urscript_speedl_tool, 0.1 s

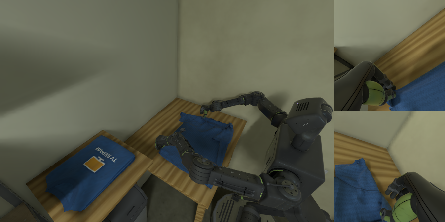R 285 857 1068, -10 98 14, -24 -16 96, 31, tips 15 24 124, 21 70 126, 4 69 125, -12 70 122, -28 72 109. L -59 873 745, -17 98 11, 81 20 -55, 0, tips 15 -39 125, 21 -52 126, 2 -49 126, -13 -47 121, -28 -49 109. Base. Camera 1745, -1 60 80, 100 2 0

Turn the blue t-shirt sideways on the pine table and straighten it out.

speedl(in_tool([-0.102, -0.084, -0.001, 0.14, -0.04, 0.58]), a=5) # right
rq_move(173) # right
set_thumb([0.000, 0.000, 0.000]) # right
set_index([0.000, 0.000, 0.000]) # right
set_middle([0.000, 0.000, 0.000]) # right
set_ring([0.000, 0.000, 0.000]) # right
set_little([0.000, 0.000, 0.000]) # right
speedl(in_tool([0.000, 0.000, 0.000, 0.00, 0.00, 0.00]), a=5) # left
rq_move(255) # left
set_thumb([0.000, 0.000, 0.000]) # left
set_index([0.000, 0.000, 0.000]) # left
set_middle([0.000, 0.000, 0.000]) # left
set_ring([0.000, 0.000, 0.000]) # left
set_little([0.000, 0.000, 0.000]) # left
set_base([0.000, 0.000, 0.00])
